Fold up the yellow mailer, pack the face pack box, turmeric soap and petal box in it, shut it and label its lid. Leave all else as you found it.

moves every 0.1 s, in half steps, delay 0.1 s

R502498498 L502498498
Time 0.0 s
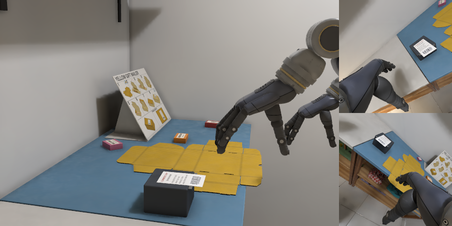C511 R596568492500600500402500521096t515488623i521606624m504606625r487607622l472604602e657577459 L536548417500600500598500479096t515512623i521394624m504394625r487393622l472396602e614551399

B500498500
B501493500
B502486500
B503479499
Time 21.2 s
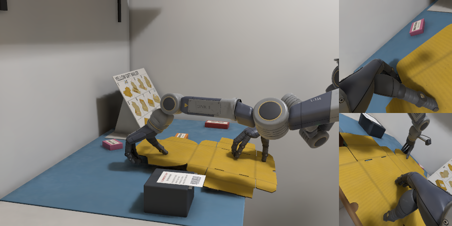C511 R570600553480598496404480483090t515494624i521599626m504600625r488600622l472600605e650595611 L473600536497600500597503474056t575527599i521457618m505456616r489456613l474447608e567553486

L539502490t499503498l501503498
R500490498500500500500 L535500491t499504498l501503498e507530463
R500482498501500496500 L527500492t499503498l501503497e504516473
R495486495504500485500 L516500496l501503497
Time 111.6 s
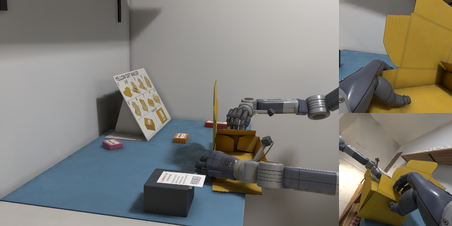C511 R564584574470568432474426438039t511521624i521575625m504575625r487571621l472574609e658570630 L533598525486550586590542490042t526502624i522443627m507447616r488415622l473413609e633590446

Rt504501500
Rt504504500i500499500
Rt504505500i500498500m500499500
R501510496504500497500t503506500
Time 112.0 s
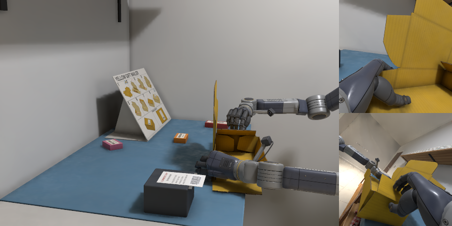C511 R564584574470567432474426438040t512520624i521576625m504575625r487571621l472574609e658570630 L533598525486550586590542490042t526502624i522443627m507447616r488415622l473413609e633590446

R503512490517500492500
R502514486527498488500t503503500
R504516483528498486500t504501500i500500499m500501500
R503518481530498486500
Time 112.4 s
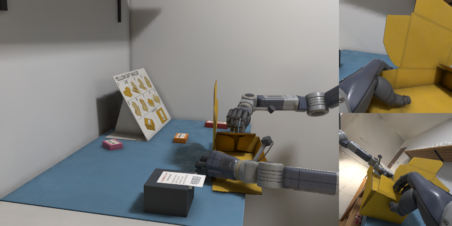C511 R564585574475578443470437428037t511522624i521575625m504575625r487571621l472574609e657564633 L533598525486550586590542490042t526502624i522443627m507447616r488415622l473413609e633590446

R501518482530496486500t504500500i500501500e475450510
R499522482530492486500t504503500i500500501e468448503
R498526484531488488500t504507499i500498500m500499500e460456492
R494528489529486488500t504508500e457464482
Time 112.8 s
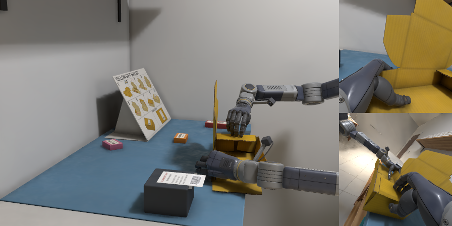C511 R564587572485591461468458415041t512519624i521575625m504575624r487571621l472574609e650552634 L533598525486550586590542490042t526502624i522443627m507447616r488415622l473413609e633590446

R492530489527484488500e456464476
R492534489529484490500t502508500m500500501
R492530489529486490500t500509499
R495530491529488490500
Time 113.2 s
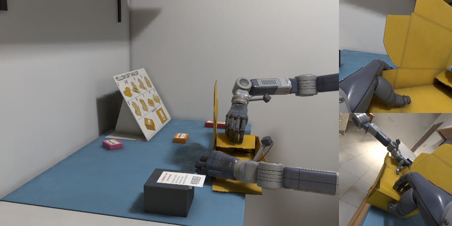C511 R563591571494598481476480405041t514517624i521573625m504575625r487572621l472574609e640544628 L533598525486550586590542490042t526502624i522443627m507447616r488415622l473413609e633590446

R497532490531488492500t499511498
R497528492525490494500t498512498i500499500m500499500
R497520496514496496500
Rt498514498i500498500
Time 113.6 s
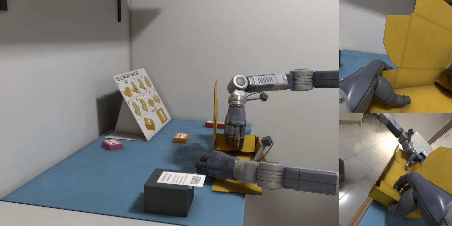C511 R563595570500600500483500401042t514517624i521573625m504575625r487571621l472574609e635539623 L533598525486550586590542490042t526502624i522443627m507447616r488415622l473413609e633590447

R500512498
Rt498513498
Rt498512498i500499500
Rt498518497i500496500m500498500r500499500
R500512500t498521496i500495499m500498499
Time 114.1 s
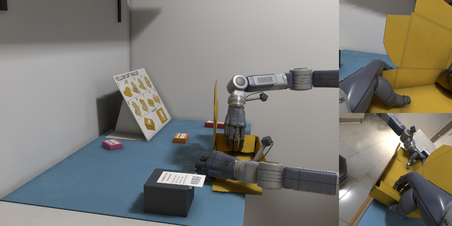C511 R563595571500600501483501402041t513517624i521573625m504574625r487571621l472574609e634539623 L533598525486550586590542490042t526502624i522443627m507447616r488415622l473413609e633590446

R500512502t498522496i500495499m500498499r500498500
R500512502t498521495i500495499m500498499
R500512502t499521495i500494499m500498499
R500512502i500493499m501497500
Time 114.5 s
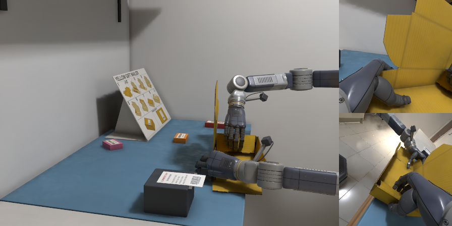C511 R563595572500600501482501402035t513522624i521572625m504573624r487570622l472574609e635539624 L533598525486550586590542490041t526502624i522444627m507447616r488415622l473413609e633590446

R500512502t499520495i500492498r500498499
R501512504t499522494i500490498m500495499r500495499l500499500
R501512504t499523494i500489498m500495499l500496500
R501512504t500522494i500489498m500494499
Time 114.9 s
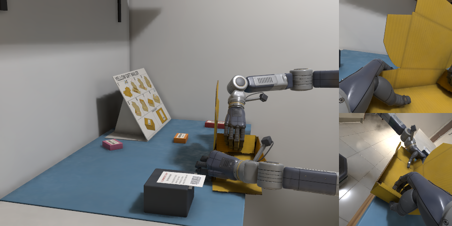C511 R563596573500600501482501402027t512526623i521569624m504570624r487568621l472573609e635540624 L533598525486550586590542490041t526502624i522444627m507447616r488415622l473413609e633590447

R501512506t500523494i500489498m500495499r501496499l500497500
R501512506t500523493i500488497m500494499r501496499l500497500
R501512508t500523492i499486496m500493498r501495499e500500502
R501514508t500524492i499485496m500492498r500495499l500497500
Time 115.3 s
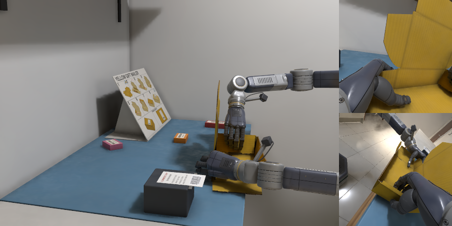C511 R563596574500600501483501402021t512531623i521567625m504568624r488567621l472569609e636539625 L533598525486550586590542490041t526502624i522444627m507447616r488415622l473413609e633590447

R501512510t500524491i499484495m500492497
R501512510t501524491m500492497r500495499
R499512510t501525490i499482494m500490497r500494498l501498500
Rt501525490
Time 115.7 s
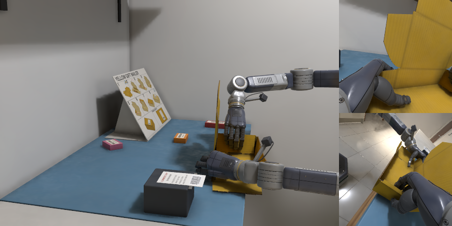C511 R563596575500600501483501401017t512534622i521566625m504567624r488566621l472566609e636540625 L533598525486550586590542490041t526501624i522444627m507447616r488415622l473413609e633590447

R501510510
R502510512500500500500
R500510512
R500510512
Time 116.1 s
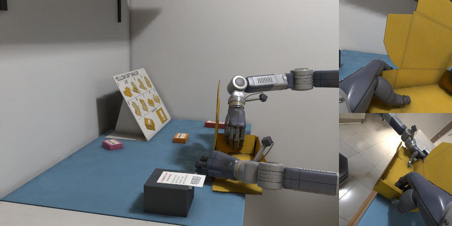C511 R564596575500600501483501401016t512535622i520566625m504567625r487566621l473565609e636540625 L533598525486550586590542490041t526501624i522444627m507447616r488415622l473413609e633590447

R500510514
R500508516
R503506518
R503504520t501522491i500481493m501489495
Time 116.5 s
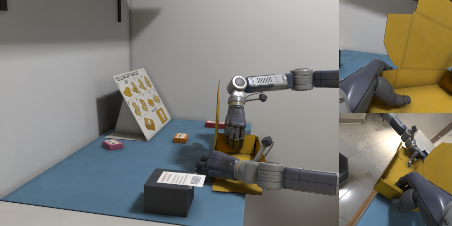C511 R564596575500600500484500401015t512536622i520567625m504567625r487566621l473565609e637540625 L533598525486550586590542490041t526502624i522444627m507447616r488415622l473413609e633590447

R501502520
R503500520
R503498520
R503496522
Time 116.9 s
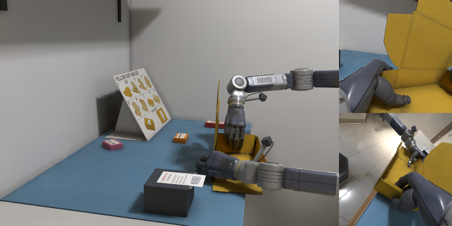C511 R564596576500600500484500401015t511538621i520567625m504568625r487567621l473565609e637540626 L533598525486549586590542490041t526501624i522444626m507447616r488415622l473413609e633590447

hold
R503498522
hold
R503498520
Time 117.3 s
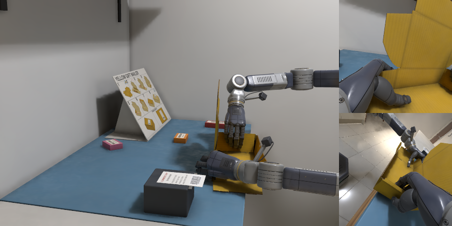C511 R564595576500600500484500401014t511538621i520567625m504568625r487567621l473565609e637539626 L533598526486549586590542491040t527501624i522444626m507447616r488415622l473413609e633590447

R505500520t501519493i500479493m500487495r501492498
hold
R503502520 Lt465502497
Lt462503496i500503499
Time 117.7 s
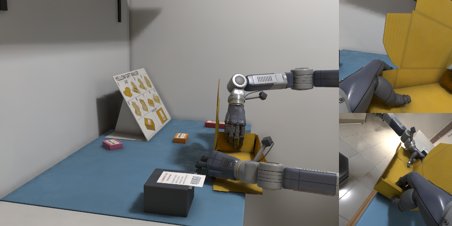C511 R564595577500600500484500401014t511538622i520567625m503568625r487567622l473565609e637539626 L533598526486549586590542490039t527500624i522444626m507448616r488415622l473413609e634590447

Lt462502496i500504499
Lt462508494i500504499
Lt460516490i500504499
Lt460522487i499505499
R505500518
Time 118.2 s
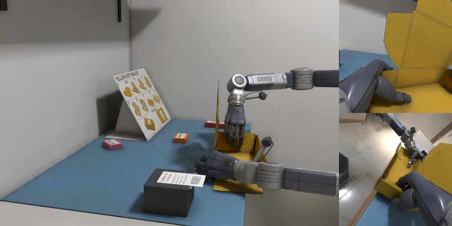C511 R564595577500600500484500401014t511538622i520567625m503568625r487567622l473565609e637539626 L533598526486549586590542491038t528501625i522446626m506449615r488415622l473413609e633590447

hold
hold
R503500518
hold
hold
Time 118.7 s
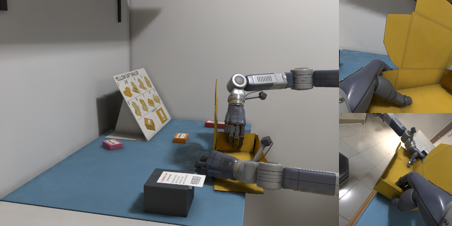C511 R564594577500600500484500401014t511538622i520567625m503568625r487567622l473565609e637539626 L533598526485549586590542492040t528504624i521448626m506451614r488415622l473413609e633590447

hold
R503498520t502518492m501487494r501491497l499499500
R503496522
R503496522
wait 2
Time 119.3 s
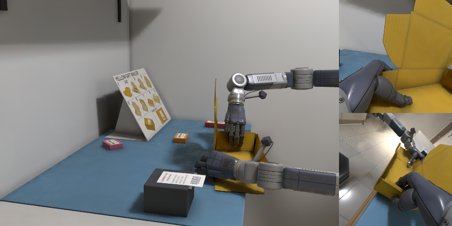C511 R564594578500600500484500401013t511538622i521567625m504568625r487567622l472565609e637539626 L533598526485549586590542492040t529505624i521448626m506452613r488415622l473413609e634590447

Rt502517493l500498500 Lt463498496i500503499m499506495
Lt462501496i500504499
Lt462500496m499507494
Lt462500496
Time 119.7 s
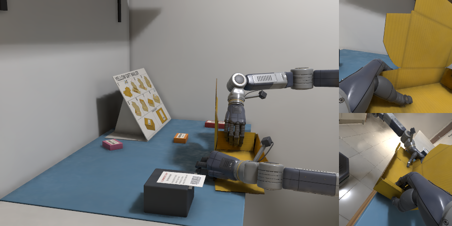C511 R564594578500600500484500401013t511538622i521567625m504567625r487567622l472565609e637539626 L533598526486549586590542491038t530502625i522447626m505452613r488415622l473413609e634591447

Lt462499496
Lt463497496
hold
R502500516t501512496i500484495m501490496r501494498l500499500
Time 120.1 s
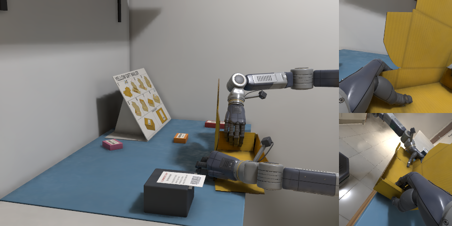C511 R564594578500600500484500401013t511538622i521567625m504567625r487567621l472565609e637539626 L533598526486549586590542491037t530502624i522448626m505452613r488415622l473413609e634590447

R499500506502500500500t500504499i500495499m500497499r500498499l500499500
R493502497502498500500t500499500i500501500m500501500r500501500l500501500
R490504485502498500500t500499499i500502500m500502500r500503500l500503500 L502526500
R486506476502496500500t500500499i500504500m500504500r500504500l500505500e483494478
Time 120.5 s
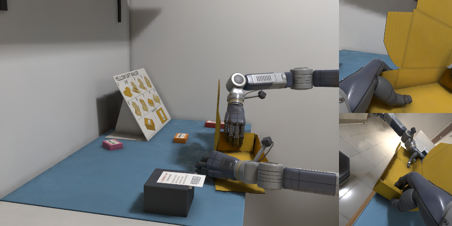C511 R563594577500600502485502401021t511532624i521568625m504569625r487568621l472566609e635539624 L533598526486550586590542491037t529502624i522448626m505452612r488415622l473413609e633590447

R490510473504496499500t500501499i500504500m500505500r500505500l500505500
R491514477506498499500t501491500i500513500m500512501r500511500l500513500
R493518483506498499500t501490499i500514499m500511500r500509500l500512500
R496520488506498499500t502492499i500513499m500506500l500509500
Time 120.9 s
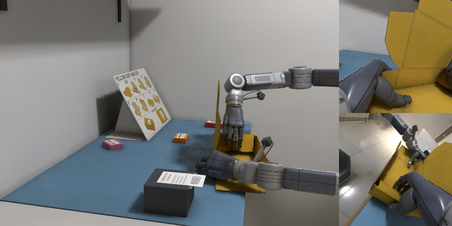C511 R561596573501600506487506401050t513515624i521580625m504580625r487578621l472579610e632537620 L533598526486550586590542490037t529502624i522448626m505452612r488415622l473413609e633590447

R501520494506500497500t502496499i500502500
R502516498506500497500t502498500i500496500m500499500
R500512500504500499500t501503500i500499500m500501500r500498500l500502500
R500510498504500499500t501511500i500498500m500499500
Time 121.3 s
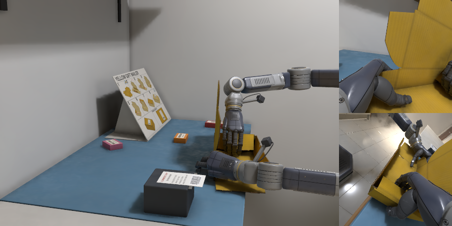C511 R561599572502600510488510401055t515511624i521582625m504581625r487580621l472583610e631538619 L533598526486550586590542490037t529502624i522448626m505452612r488415622l473413609e633590447

Rt501518499i500495500m500497500r500498500
R500504498t501523497i500491500m500495499
Rt501520497
Rt501516498i500496500m500497500r500498500l501500500
